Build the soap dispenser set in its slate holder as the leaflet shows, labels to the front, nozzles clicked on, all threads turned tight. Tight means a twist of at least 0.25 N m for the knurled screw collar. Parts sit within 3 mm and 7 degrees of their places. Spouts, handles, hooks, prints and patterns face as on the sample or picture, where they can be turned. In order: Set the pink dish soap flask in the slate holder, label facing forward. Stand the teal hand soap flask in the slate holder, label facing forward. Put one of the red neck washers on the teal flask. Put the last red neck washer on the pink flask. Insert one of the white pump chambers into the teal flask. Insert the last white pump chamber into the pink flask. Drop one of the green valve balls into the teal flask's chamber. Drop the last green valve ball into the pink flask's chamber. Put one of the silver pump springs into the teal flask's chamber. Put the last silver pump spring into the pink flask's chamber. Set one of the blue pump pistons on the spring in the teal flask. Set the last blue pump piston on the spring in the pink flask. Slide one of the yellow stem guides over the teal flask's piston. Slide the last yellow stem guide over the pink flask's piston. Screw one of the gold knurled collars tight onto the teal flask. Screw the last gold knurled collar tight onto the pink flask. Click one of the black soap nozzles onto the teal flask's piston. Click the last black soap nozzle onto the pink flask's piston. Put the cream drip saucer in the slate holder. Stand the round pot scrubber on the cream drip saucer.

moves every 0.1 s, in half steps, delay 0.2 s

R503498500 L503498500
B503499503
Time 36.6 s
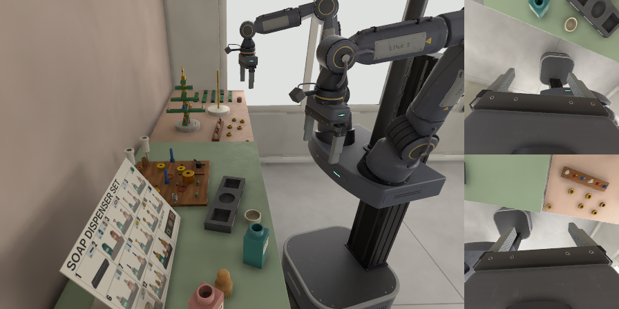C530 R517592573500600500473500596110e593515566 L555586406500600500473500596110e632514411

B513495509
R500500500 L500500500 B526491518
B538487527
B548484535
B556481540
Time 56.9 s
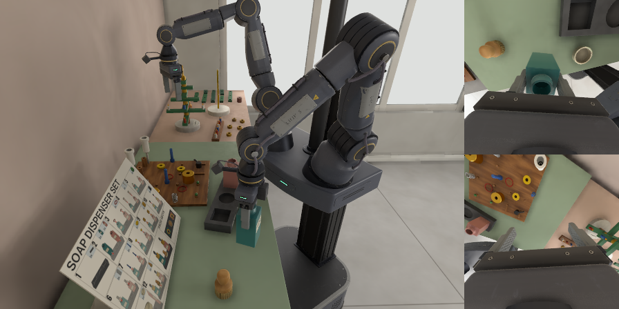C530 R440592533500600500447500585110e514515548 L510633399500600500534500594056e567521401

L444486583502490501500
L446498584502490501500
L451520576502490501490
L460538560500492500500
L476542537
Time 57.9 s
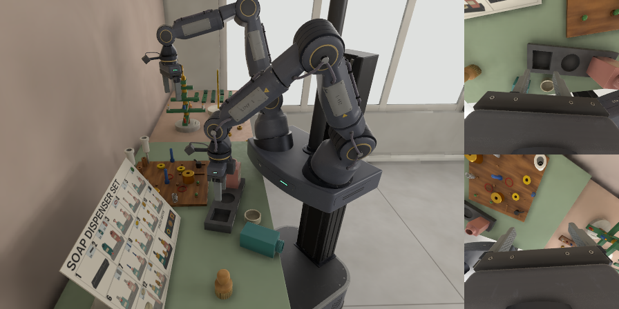C530 R440592533500600500447500585110e514515548 L491636427500600500521500598046e547525413

L517500490501500506500
L532500479504502512500
L542498471505504521500
L545498468505506528525
L547498467507506532500
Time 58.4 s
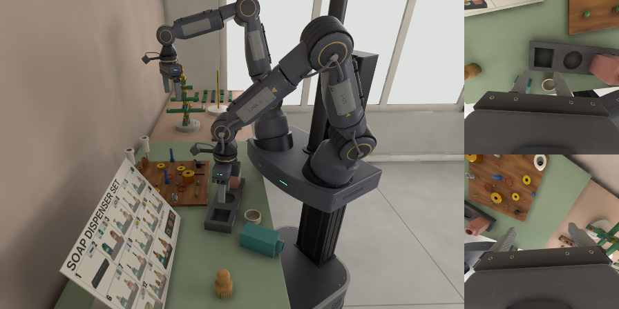C530 R439592533500600500447500585110e514515548 L494636424495600502522500598049e551523412

L547498467509506533500
L545498468509504533500
L544498470508504530500
L538498473508504527500
L533498477507504525500
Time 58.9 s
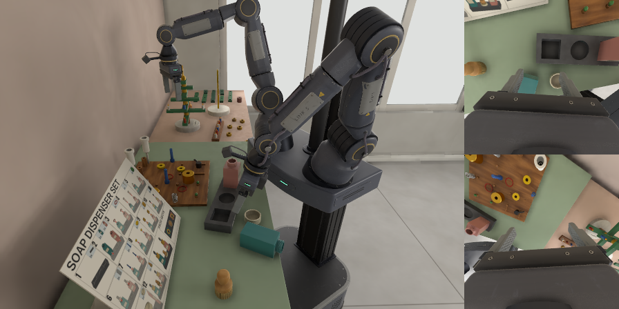C530 R440592533500600500447500585110e514515548 L505636416467594509527500596074e570519404

L532498479507504522500
L531498480506504519500e564522457
L528498481505504518500
L526498484506504516500
L526498484506502516500
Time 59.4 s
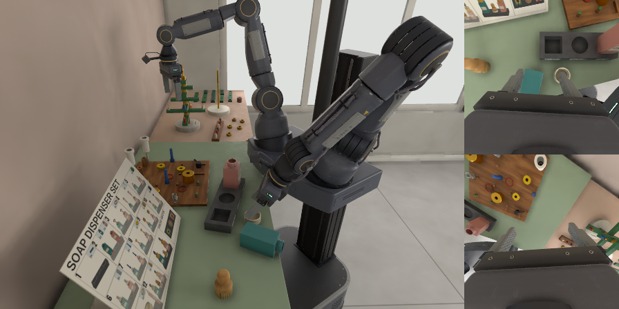C530 R440592533500600500447500585110e514515547 L514635410449585516530500595074e587522393

L528496481506502519500
L529496479506504519500e593556463
L532496479508504520500e600564470
L535498478510504524500e615580476
L541498473509504529500e634602487
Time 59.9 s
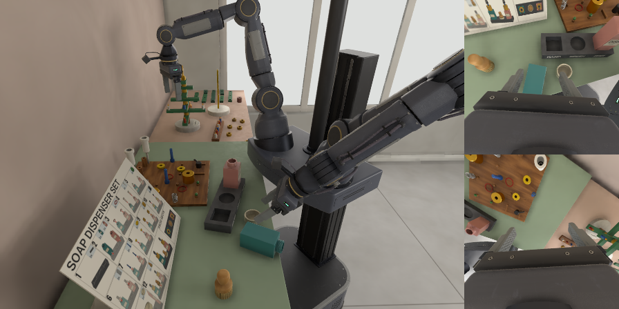C530 R440592533500600500447500585110e514515547 L520635405437575522533500594074e608533382

L546500469510504531500e643620503
L549504469510504531500e634628521
L545512471511504530500
L543518474512504531500
L538526478514506529500
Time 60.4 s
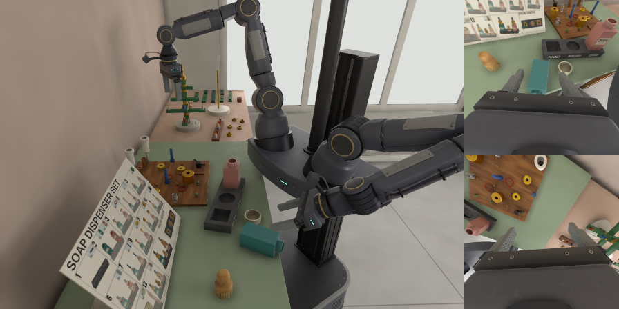C530 R440592532500600500447500585110e514515547 L531635398422554531537500593074e641560381

L534534480514506529500
L526542484514506529500
L518546488512506528500
L512556494512504525500
L505560496509504521500
